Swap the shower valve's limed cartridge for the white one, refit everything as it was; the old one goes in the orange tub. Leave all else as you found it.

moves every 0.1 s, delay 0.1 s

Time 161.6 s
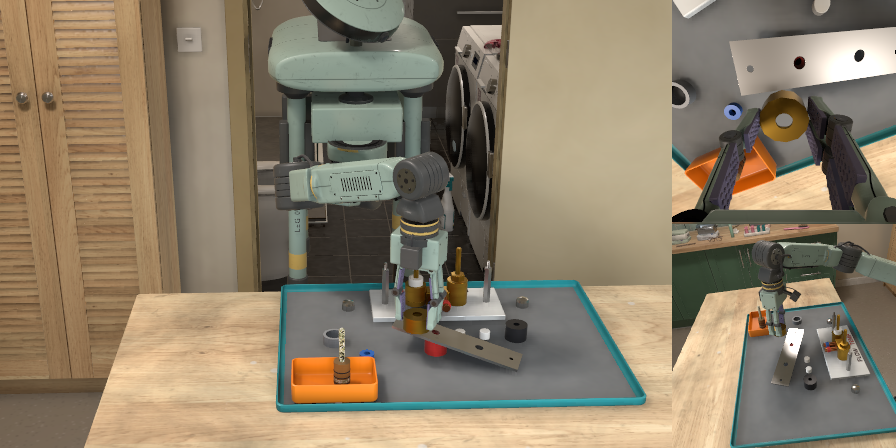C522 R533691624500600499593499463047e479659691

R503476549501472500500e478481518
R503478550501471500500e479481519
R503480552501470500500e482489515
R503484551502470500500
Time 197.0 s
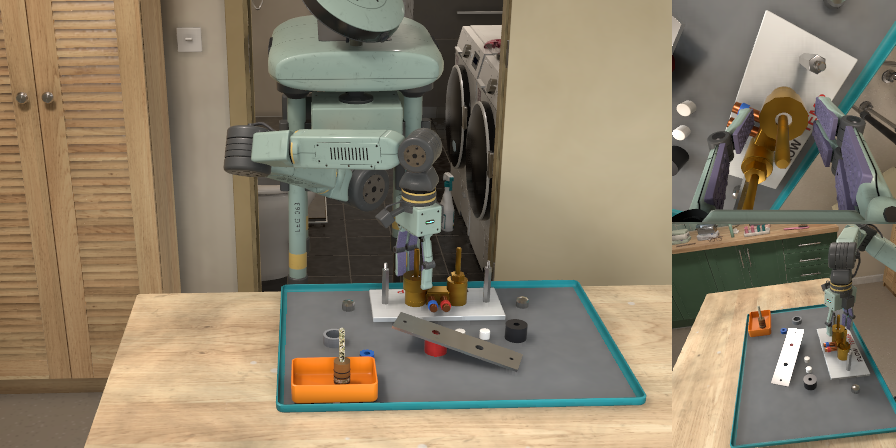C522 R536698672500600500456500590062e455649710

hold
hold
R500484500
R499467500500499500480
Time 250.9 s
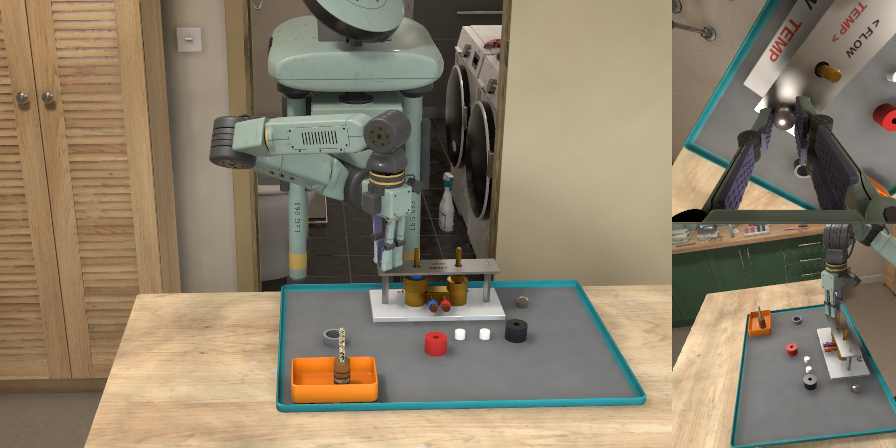C522 R522689671500600500554500416022e448648720

R500500500500554500500e500503498
R501500500500554500500e500500500
R501500500500554500500e500498501
R501500500500555500500e500499501
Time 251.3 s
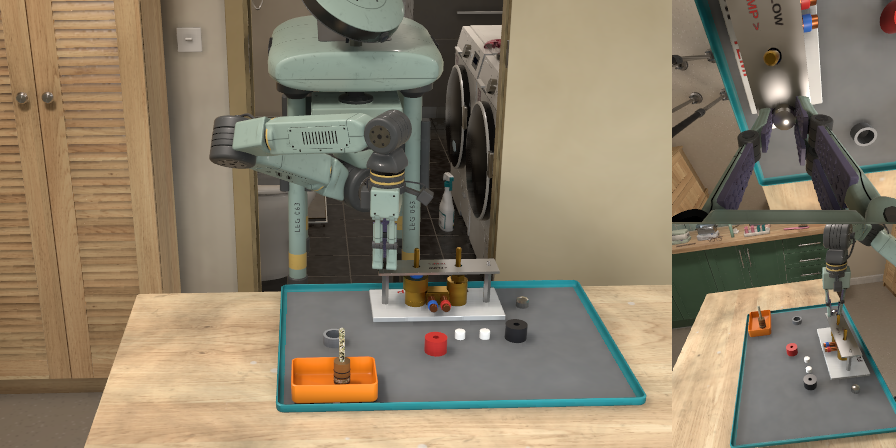C522 R522689672500600500476500403022e448648720

R500500500500556499500e500500501
R500500500500554499500e499501500
R501500500500555500500e500501499
R501500500500554500500e501500499
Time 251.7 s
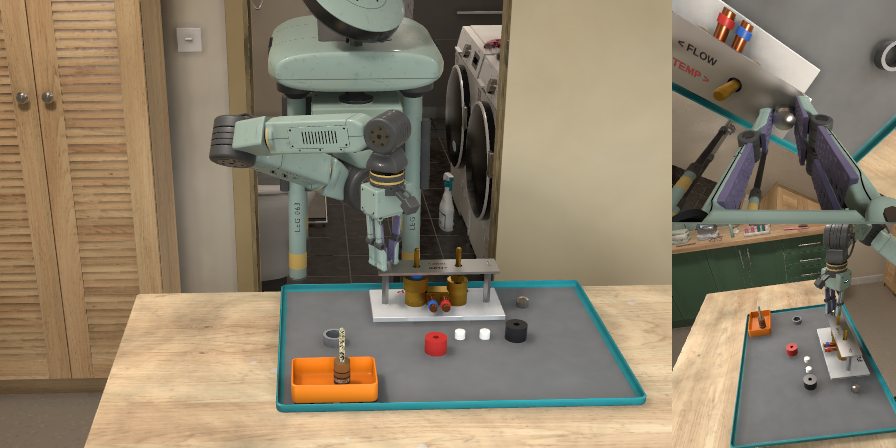C522 R522689672500600500411500454022e448647720

R501500500500553500500e500500500
R500500500500553500500e500500499
R500500500500554500500e500500500
R500500500500554500500e500500500
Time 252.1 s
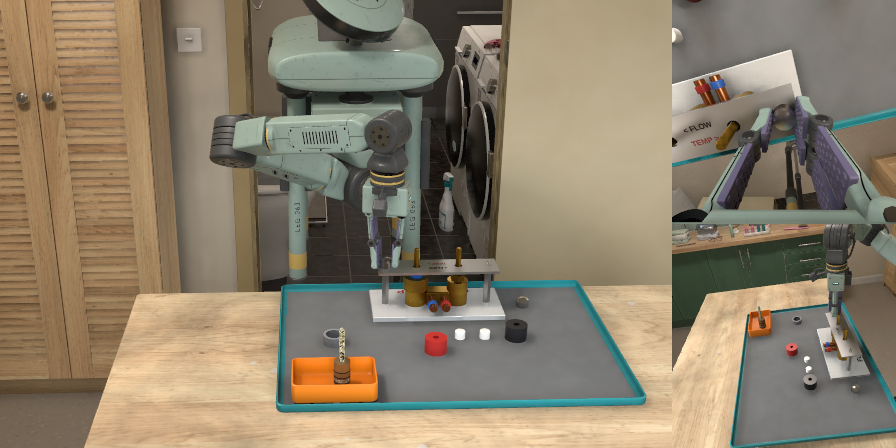C522 R522689672500600500406500534022e448647720

R500500500500554500500e500500500
R500500500500555499500e500500500
R500500500500550499500e499503499
R500500500500532500500
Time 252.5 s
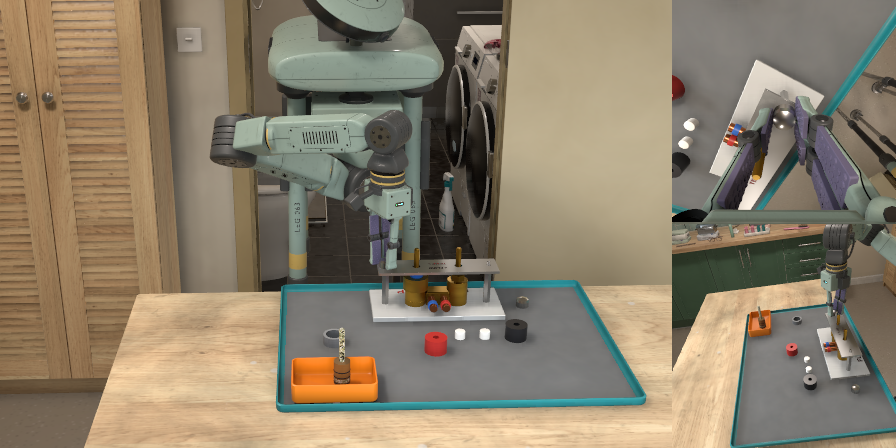C522 R522689671500600500469500595022e448648719

hold
hold
hold
R500500500500500500511
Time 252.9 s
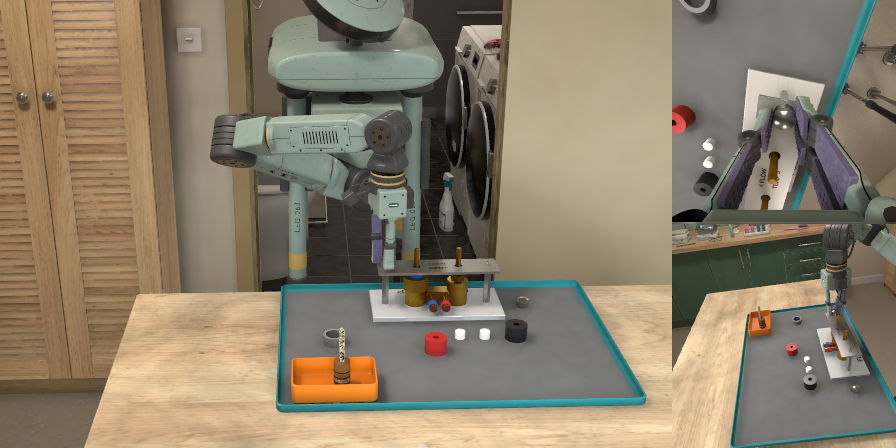C522 R522689671500600500478500598022e448647720

hold
hold
hold
hold
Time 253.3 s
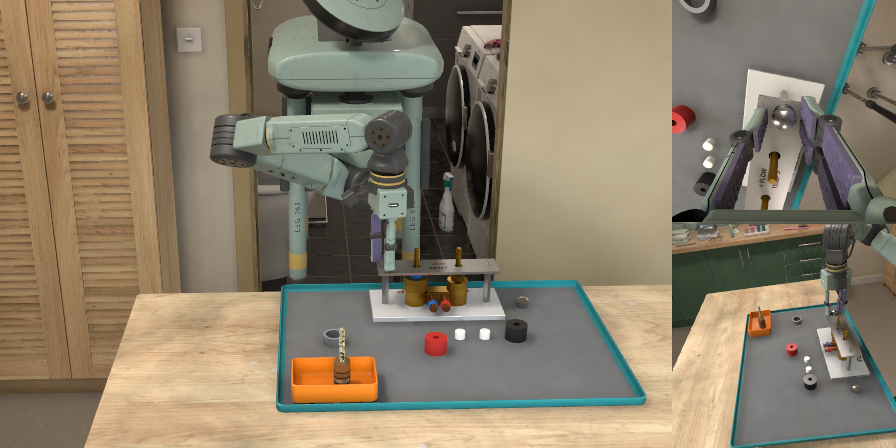C522 R522689671500600500478500598033e448647720

hold
R500500500500488500500e499509495
R500500500500466500500
R500500500500450500500
R500500500500446500500e499518489
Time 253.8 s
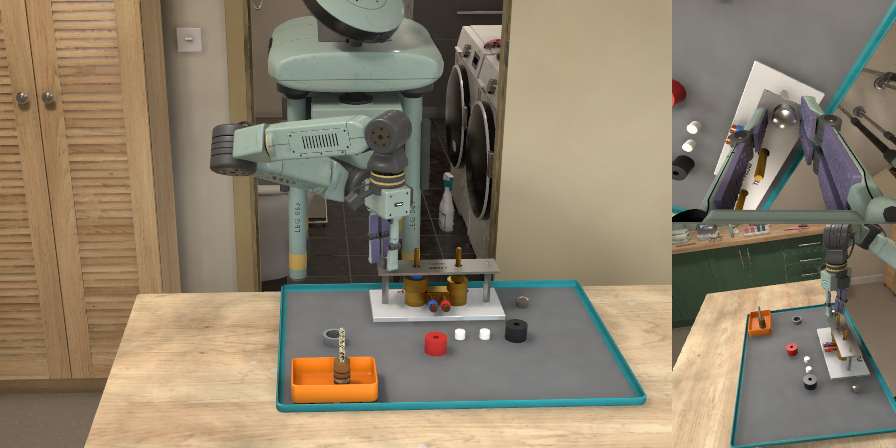C522 R522689671500600500439500579033e447654716

R500500501500445500500e500511493
R500500500500447500500e500501499
R500500500500445500500e500501499
R500500500500445500500e500499501
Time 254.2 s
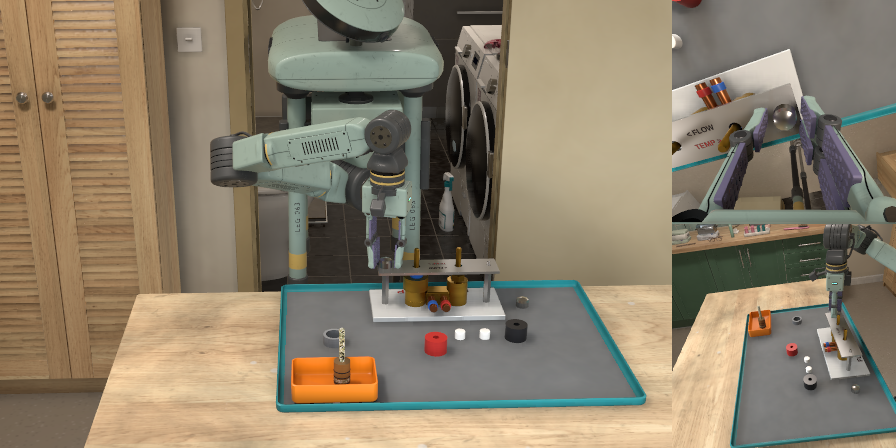C522 R522689672500600500402500518033e447656714

R500500500500445500500e500499501
R499500500500445500500e499500501
R499500500499445500500e499498502
R500500500499446500500e500498501
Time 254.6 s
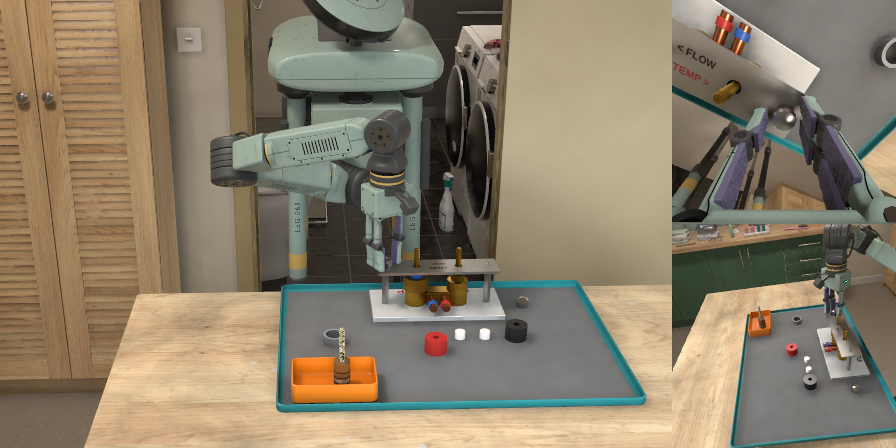C522 R522689672500600500427500432033e447656715

R500500500500445500500e501501499
R500500500500445500500e501499500
R500500500500445500500e500501499
R500500500500447500500e500500500
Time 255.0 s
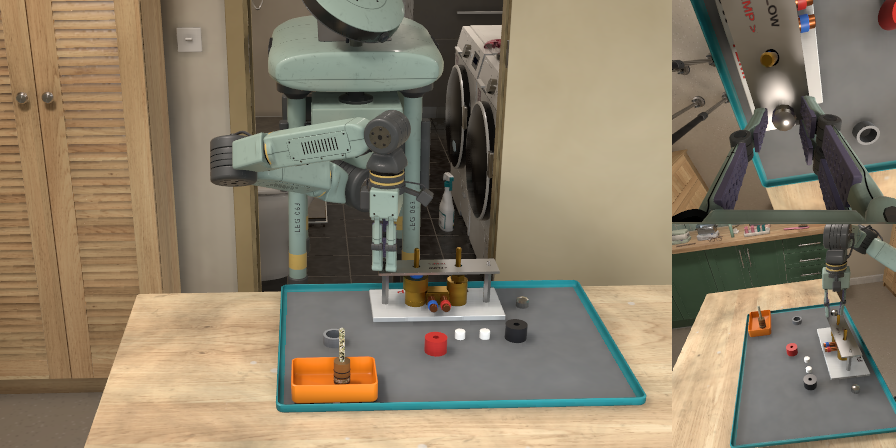C522 R522689672500600500502500400033e447656714

R500500500500446500500e500500500
R499500500500446501500e500502499
R500500500500447500500e500499500
R500500500500445500500e500501499
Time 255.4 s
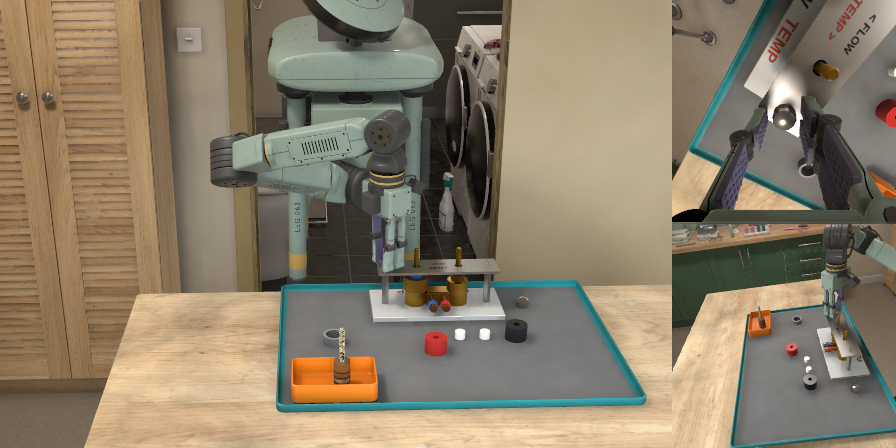C522 R522689672500600500568500426033e447656714

R500500500500446500500e500500500
R500500500500445500500e500500500
R500500499500446500500e500502499
R500500499500446500500e500500500
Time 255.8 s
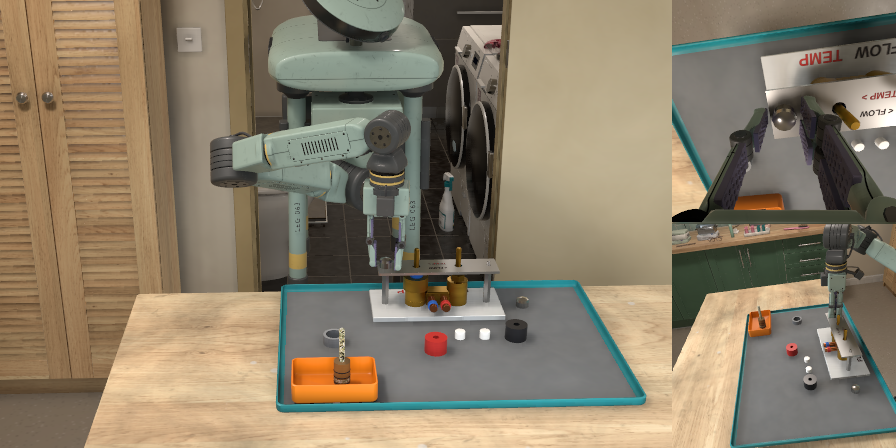C522 R522689671500600500600500500033e447656714

R500500500500457500500e500498501
R500500501500480500500
hold
hold
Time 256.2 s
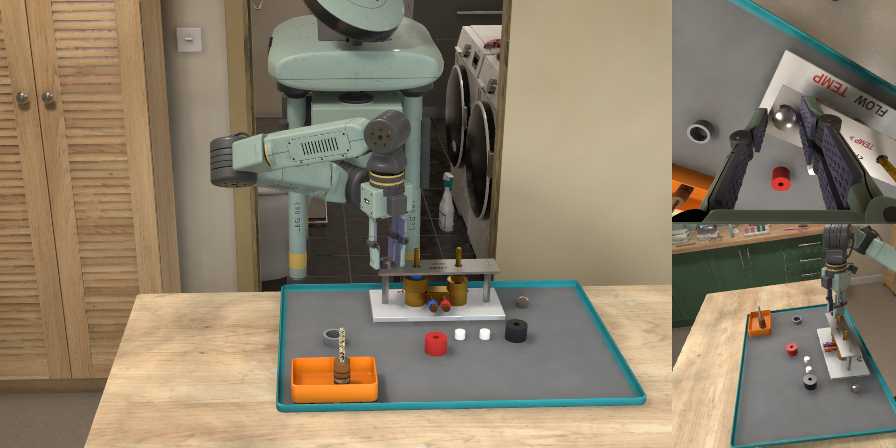C522 R522689672500600500588500547033e447656714

R500500499500501500466
hold
hold
hold
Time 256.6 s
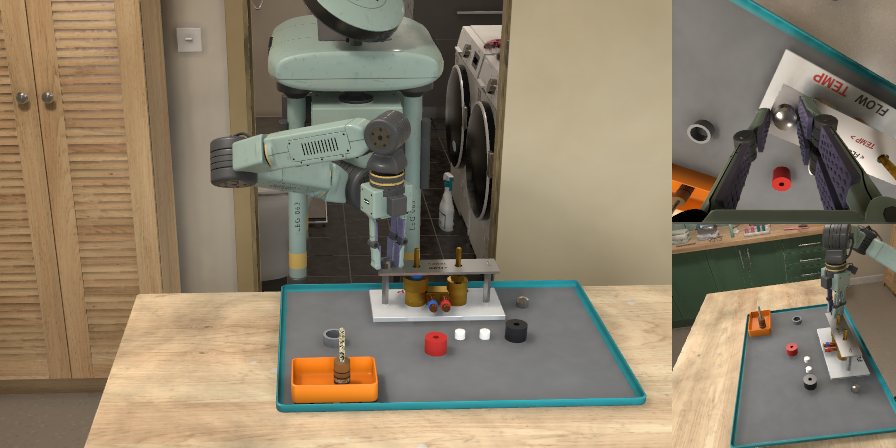C522 R522689671500600500588500547024e447656714

hold
hold
hold
hold
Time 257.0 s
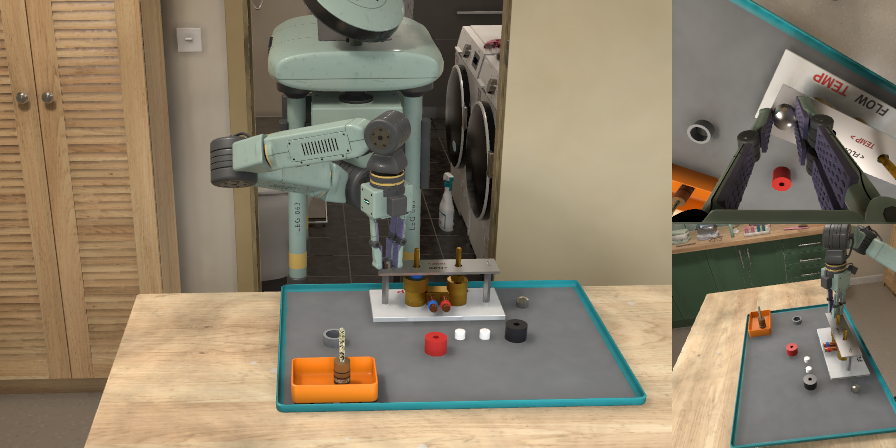C522 R522689671500600500588500547023e447656714

R500500501500511500500
R500500501500532500500
R500500501500548500500e501476515
R500500501500552500500
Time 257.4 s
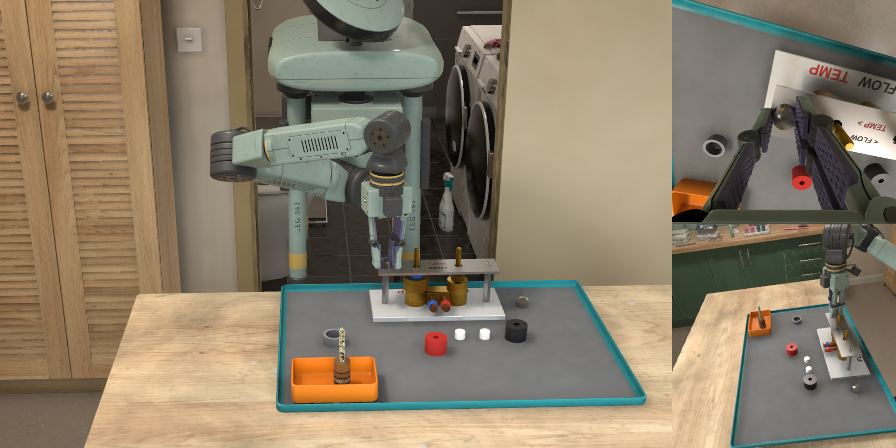C522 R522689671500600500600500506022e447651718

R500500501500552500500e501488508
R500500501500552500500e500502499
R500500501500552500500e500500500
R501500500500552500500e500500500
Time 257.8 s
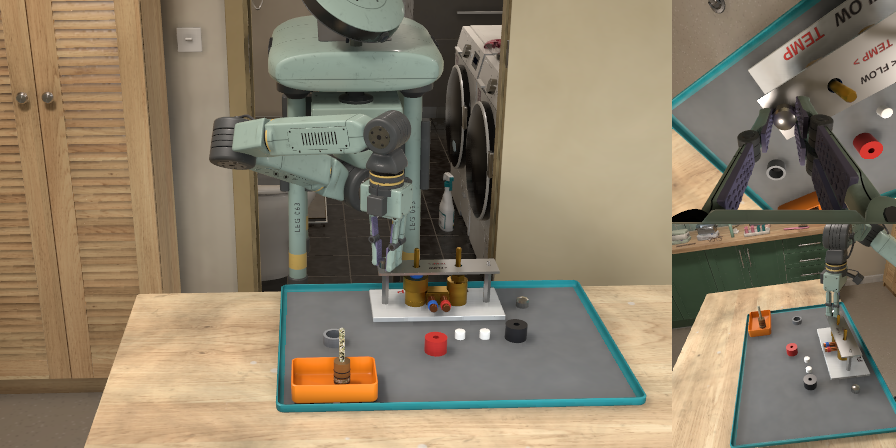C522 R522689671500600500574500432022e448648720

R501500500500551500500e500500500
R501500500500552500500e500498501
R501500500500552500500e500500500
R501500500500553500500e499502499
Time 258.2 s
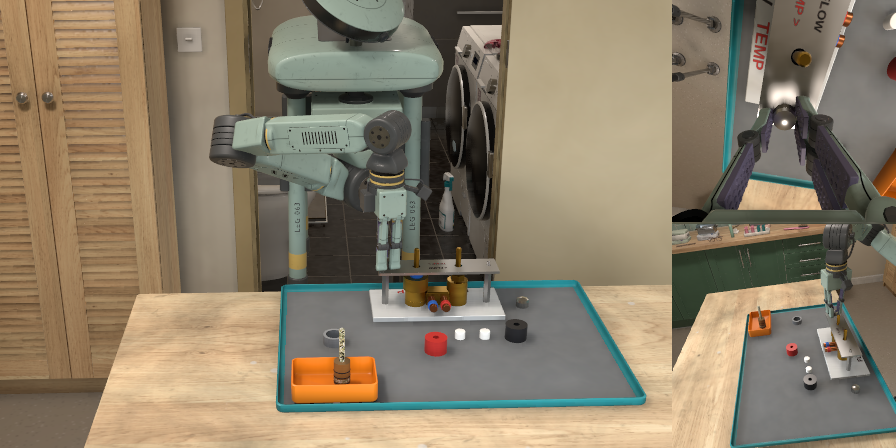C522 R522689672500600500514500401022e448647720

R501500500500553500500e500501499
R501500500500552500500e500501499
R501500500500552500500e500498502
R500500500500553500500e500499501
